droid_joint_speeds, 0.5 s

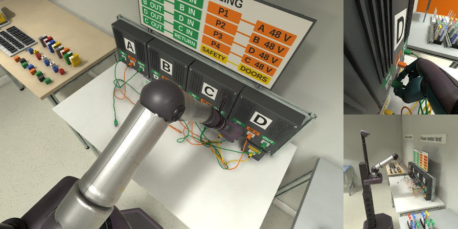R joints 4 61 -2 80 97 -34 -13, 706 -163 971, 52 -1 -85, 0 -100 1, 3, tips 16 35 124, 19 61 126, 7 45 63, -10 43 56, -22 42 51. Torso joints 826. Base. Camera 156 -190 1760, 47 32 -83, 60 -80 3

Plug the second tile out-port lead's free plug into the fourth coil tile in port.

[0.00, 0.00, 0.00, 0.00, 0.01, 0.00, -0.01, 1.00, -0.003, -0.022, 0.011, -0.005, 0.022, 0.013, 0.000, 0.002, -0.001, 0.000, 0.000, 0.000, 0.000, 0.000, 0.000, 0.000, 0.000, 0.000, 0.000]
